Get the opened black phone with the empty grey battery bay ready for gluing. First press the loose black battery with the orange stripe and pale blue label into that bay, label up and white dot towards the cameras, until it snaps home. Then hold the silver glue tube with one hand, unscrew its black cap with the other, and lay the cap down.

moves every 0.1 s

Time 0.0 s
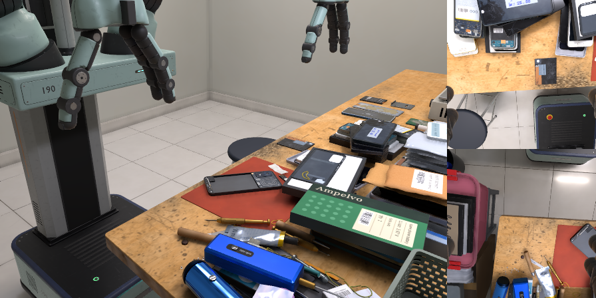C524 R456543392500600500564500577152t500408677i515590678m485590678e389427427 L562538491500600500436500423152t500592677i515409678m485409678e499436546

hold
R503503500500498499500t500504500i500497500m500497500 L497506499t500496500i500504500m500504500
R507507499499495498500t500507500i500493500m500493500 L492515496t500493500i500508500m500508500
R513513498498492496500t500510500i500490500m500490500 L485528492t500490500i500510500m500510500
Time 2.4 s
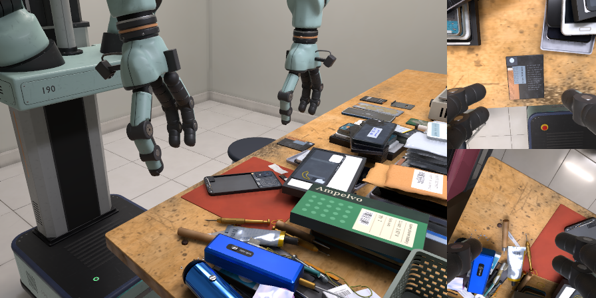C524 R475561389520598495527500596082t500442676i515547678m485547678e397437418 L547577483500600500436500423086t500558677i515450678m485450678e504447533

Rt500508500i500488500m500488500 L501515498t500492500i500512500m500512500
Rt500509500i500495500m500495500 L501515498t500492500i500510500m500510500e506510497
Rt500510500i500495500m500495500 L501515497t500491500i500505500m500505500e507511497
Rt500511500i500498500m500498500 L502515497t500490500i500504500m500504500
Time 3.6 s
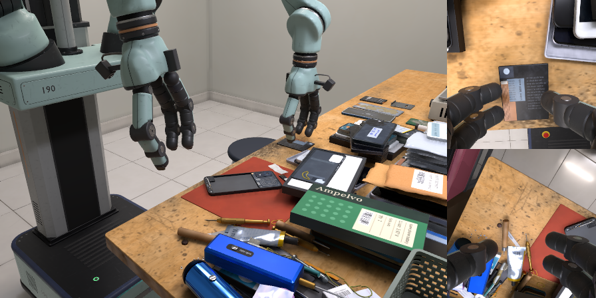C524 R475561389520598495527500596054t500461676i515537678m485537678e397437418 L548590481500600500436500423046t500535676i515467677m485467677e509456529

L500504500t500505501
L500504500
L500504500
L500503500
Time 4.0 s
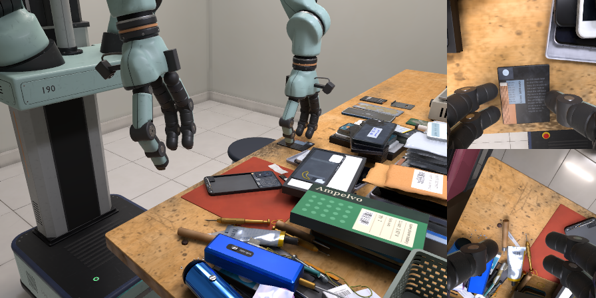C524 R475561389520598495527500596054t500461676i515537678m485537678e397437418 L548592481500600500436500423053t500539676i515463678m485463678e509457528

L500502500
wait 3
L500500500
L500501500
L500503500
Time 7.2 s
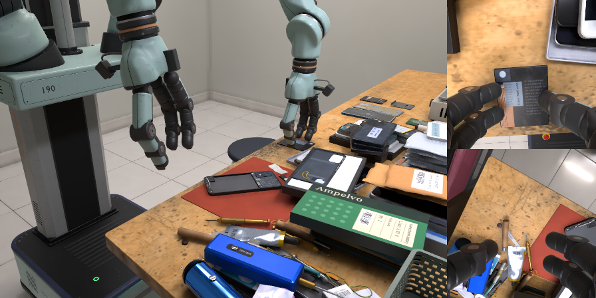C524 R475561389520598495527500596054t500461676i515537678m485537678e397437418 L548593481500600500436500423041t500531677i515467678m485467678e510458527

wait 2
L500498501
L500495501
L500486500
L499477499500499500500
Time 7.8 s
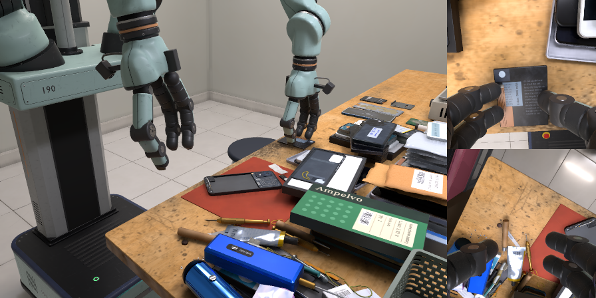C524 R475561389520598495527500596054t500461676i515537678m485537678e397437418 L548591481500600500436500423041t500530677i515467678m485467678e509457528

L497469496500498500500
L493468491500496500500
L484478478500490500500
L475491467500485500500
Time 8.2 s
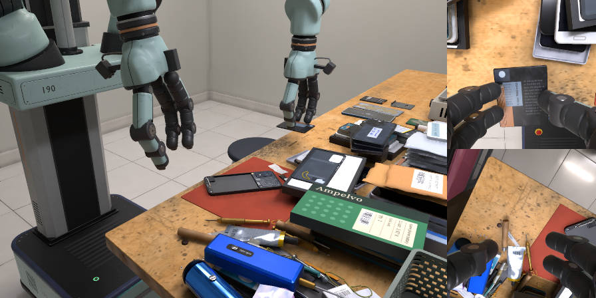C524 R475561390520598495527500596054t500461676i515537678m485537678e397437418 L545579476500600500443500418041t500530677i515467678m485467678e504449528

L471499461500482501500
L470501461501482500500
L470500461501482500500e481504471
L469500460500482500500
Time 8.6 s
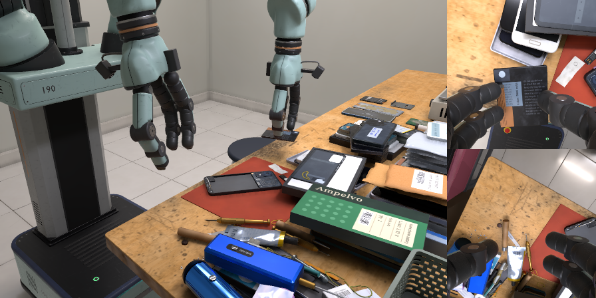C524 R475561389520598495527500596054t500461676i515538678m485538678e397437418 L532579460500600500466500406041t500530677i515467678m485467678e495450515

L471501460499482500500
L471500460499482500500
L470500461500482500500
L470500461500482500500
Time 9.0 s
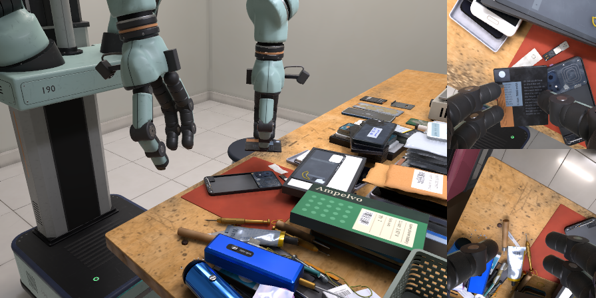C524 R475561389520598495527500596054t500461676i515538678m485538678e397437418 L519579443500600500493500400041t500530677i515467678m485467678e486453503

L470501460500483500500
L471500462500483500500
L476500469499486500500e482511480
L483500478499490500500e488508487
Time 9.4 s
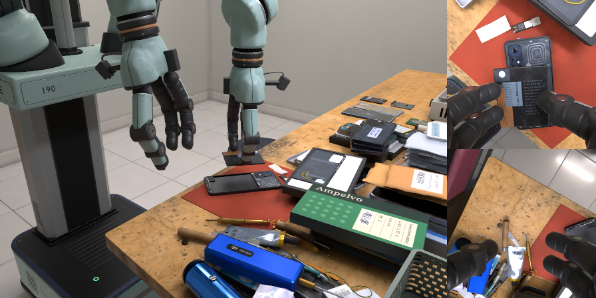C524 R475561389520598495527500596054t500461676i515538678m485538678e397437418 L508579427500600500517500401041t500530677i515467678m485467678e476458492

L491500489499495500500e495504494
Le499501498
L499500500500500500500
L500500500
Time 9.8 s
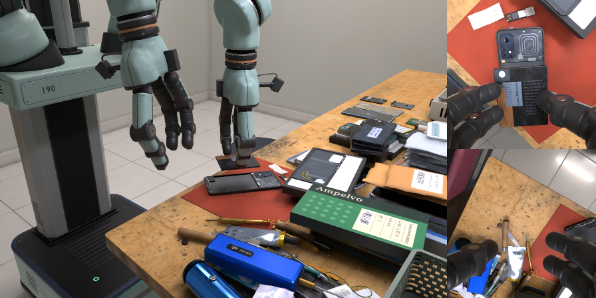C524 R475561389520598495527500596054t500461676i515538678m485538678e397437418 L505579424500600500521500402041t500530677i515467678m485467678e474459490

hold
L500501500
L500506500
L499512499
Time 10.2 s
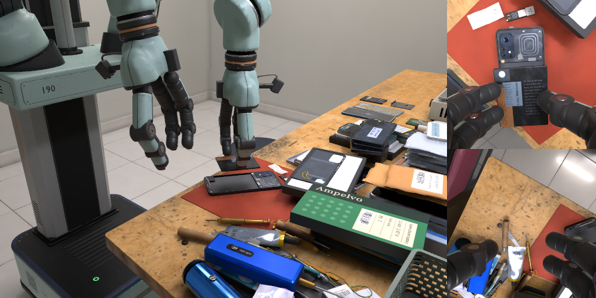C524 R475561389520598495527500596054t500461676i515538678m485538678e397437418 L505580424500600500521500402041t500530677i515467678m485467678e474460490

L499518499
L499521498500501499500
L499519499
L500513500
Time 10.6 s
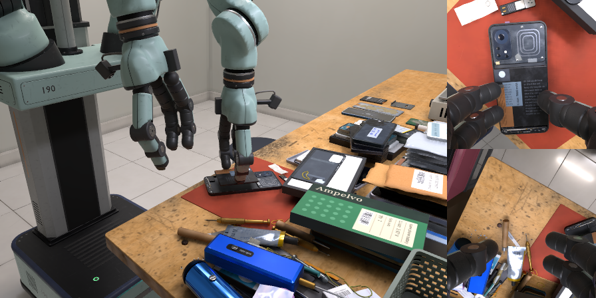C524 R475561389520598495527500596054t500461676i515538678m485538678e397437418 L505589423500600500521500402041t500530677i515467678m485467678e475465487

L501508501
L500505501
L500503500
hold
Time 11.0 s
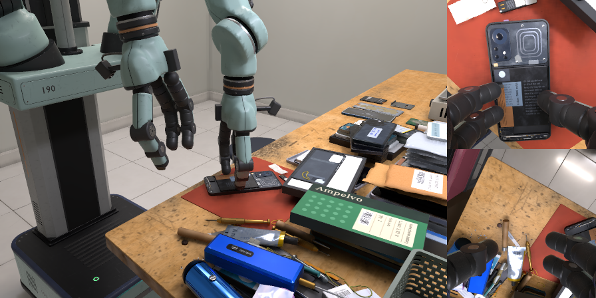C524 R475561389520598495527500596054t500461676i515538678m485538678e397437418 L505591423500600500521500402041t500530677i515467678m485467678e475467487

hold
L500500500
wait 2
Lt500491497m500508498
Lt500497499i500503499m500504499
Lt500503500i500501500m500500499
Lt500505500i500499500m500499500
Lt500506500
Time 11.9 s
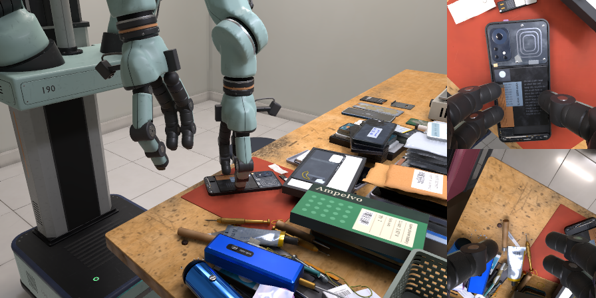C524 R475561389520598495527500596054t500461676i515538678m485538678e397437418 L505591423500600500521500402042t500532676i515467678m485467678e475467486

hold
L500499500
L500498500t500505501m500499500
L500497500t500501500
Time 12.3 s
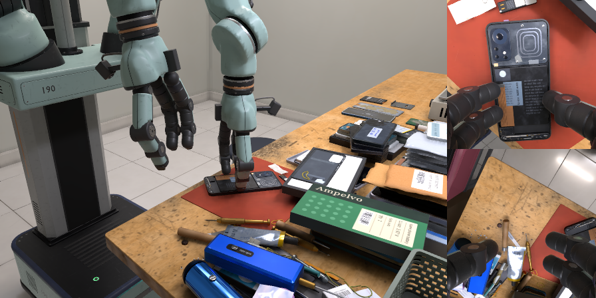C524 R475561389520598495527500596054t500461676i515538678m485538678e397437418 L505591423500600500521500402048t500537677i515466678m485466678e475466487

L500496500
L500497500t500499500
Lt500499500
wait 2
Lt500497500i500503500m500504500
L500500499t500495500i500505500m500505500
